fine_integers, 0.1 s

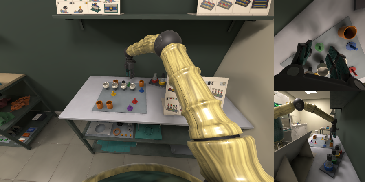R 997 -146 114, 0 0 -100, -93 -38 0, 54. Base. Head -13 40. Camera 133 -19 645, 75 -17 -64, -22 -98 0
99729,-14643,11365,26065,-17527,15,5414,0,0,0,-2238,7003

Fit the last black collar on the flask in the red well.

100649,-10400,10109,24986,-19032,12,5415,0,1,0,-2235,7004
